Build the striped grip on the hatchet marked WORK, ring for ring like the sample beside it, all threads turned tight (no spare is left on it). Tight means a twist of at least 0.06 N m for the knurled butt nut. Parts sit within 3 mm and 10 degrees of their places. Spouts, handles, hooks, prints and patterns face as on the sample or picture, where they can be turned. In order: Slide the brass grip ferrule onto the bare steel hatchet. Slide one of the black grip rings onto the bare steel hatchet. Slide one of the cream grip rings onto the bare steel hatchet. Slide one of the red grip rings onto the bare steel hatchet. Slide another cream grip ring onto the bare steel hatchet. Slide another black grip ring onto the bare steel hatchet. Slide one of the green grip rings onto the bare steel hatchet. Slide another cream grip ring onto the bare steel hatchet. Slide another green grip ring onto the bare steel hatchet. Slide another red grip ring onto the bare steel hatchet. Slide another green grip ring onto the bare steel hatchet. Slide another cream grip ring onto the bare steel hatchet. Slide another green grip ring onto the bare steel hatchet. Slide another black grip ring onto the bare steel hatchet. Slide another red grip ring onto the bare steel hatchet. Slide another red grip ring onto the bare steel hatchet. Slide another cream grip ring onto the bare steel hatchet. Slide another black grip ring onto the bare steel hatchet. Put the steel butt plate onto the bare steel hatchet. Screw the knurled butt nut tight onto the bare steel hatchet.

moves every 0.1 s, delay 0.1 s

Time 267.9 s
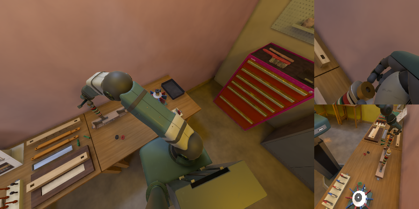C557 R378671359497600497417499555022t516521607i517572608m507543568e468569311

R499500498533458492500t501505500i501495500m499500505
R500500498535463497500
R501500498535468501500i500495500m500500501
R501500498533475504500t500502500i500495500
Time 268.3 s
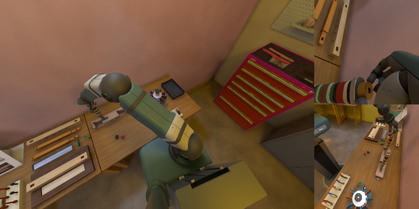C557 R378670360498590544400499498016t517524607i517568608m506543574e468567308

R501500499529482506500t500502500i500495500
R501500499518490504500t500498500i500499500
R500500500506497501500t500500499i501498499
R500500502490506498500t500503498i501496497m500500497
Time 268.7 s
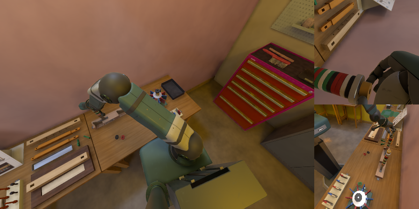C557 R377669361477566572405500470014t517526607i517565608m506543574e468566307

R500500502477514495500t500505498i501495497
R500499502469521494500m500500497
R500499501466527496500t500504499i500494499m500500497
R500499501465534501500m500500497
